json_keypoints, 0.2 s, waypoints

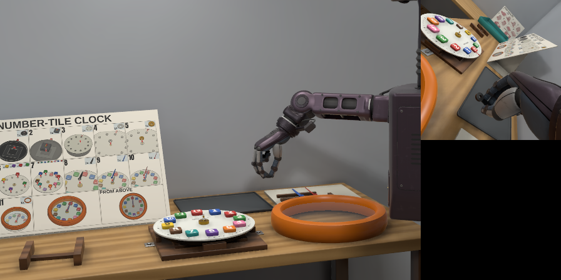R 509 -422 876, 5 3 -100, 84 53 6, 8, tips 12 29 105, 20 49 106, 6 49 106, -8 34 55, -18 33 49. Base. Camera -86 1244 1276, 40 -90 -17, -91 -40 -4
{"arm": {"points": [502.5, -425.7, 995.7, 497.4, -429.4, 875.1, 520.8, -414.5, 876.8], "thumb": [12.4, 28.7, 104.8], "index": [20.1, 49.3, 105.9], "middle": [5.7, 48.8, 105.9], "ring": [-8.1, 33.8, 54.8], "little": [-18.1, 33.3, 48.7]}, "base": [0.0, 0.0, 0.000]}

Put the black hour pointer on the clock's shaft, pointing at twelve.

{"arm": {"points": [515.2, -374.6, 996.7, 513.7, -375.3, 876.2, 530.4, -364.4, 877.7], "thumb": [12.4, 31.6, 104.0], "index": [19.9, 48.5, 105.6], "middle": [5.5, 46.9, 105.1], "ring": [-9.0, 33.8, 55.3], "little": [-17.9, 33.4, 48.6]}, "base": [0.2, 0.1, 0.000]}
